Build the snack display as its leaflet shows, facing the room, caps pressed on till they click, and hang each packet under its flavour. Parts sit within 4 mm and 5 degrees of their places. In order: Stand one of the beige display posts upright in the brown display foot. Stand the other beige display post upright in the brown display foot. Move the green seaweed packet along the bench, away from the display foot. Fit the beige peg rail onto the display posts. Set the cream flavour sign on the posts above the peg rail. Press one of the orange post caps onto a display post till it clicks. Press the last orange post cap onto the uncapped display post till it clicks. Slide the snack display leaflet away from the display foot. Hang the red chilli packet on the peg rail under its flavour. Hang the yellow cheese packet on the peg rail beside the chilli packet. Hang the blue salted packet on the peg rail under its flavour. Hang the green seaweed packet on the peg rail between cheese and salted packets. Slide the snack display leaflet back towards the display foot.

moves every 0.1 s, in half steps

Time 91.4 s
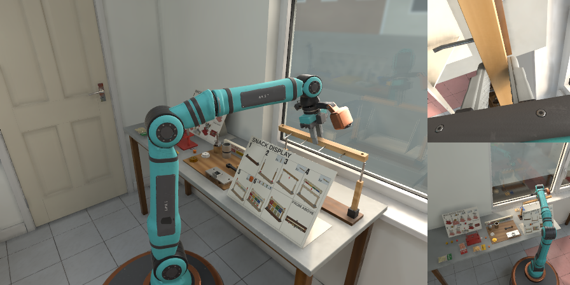C525 R604623509528596495578480560023

R539530535
R520526520
R507518508
R502510501
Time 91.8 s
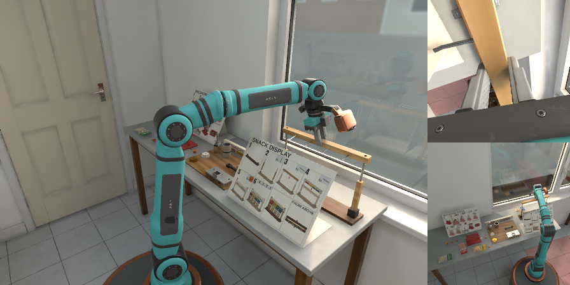C525 R609627514528596495578480560023

R498508499
R497508498
R494508495
R492506494
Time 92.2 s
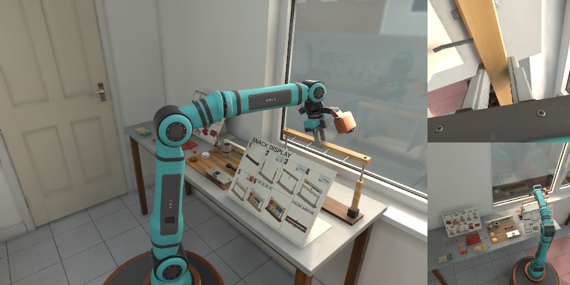C525 R609629513529596495578480560023

R492506494
R494508498499500502500
R497510500496500505500
R499508502495500506500
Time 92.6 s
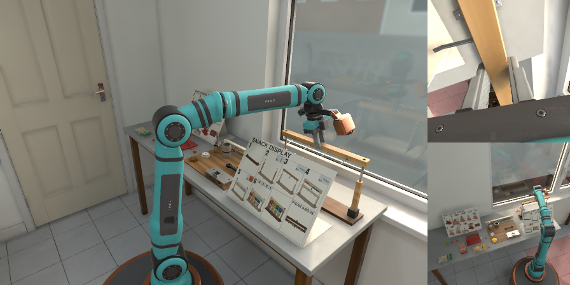C525 R608631513528596495578481560023

hold
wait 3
R498498499
hold
hold
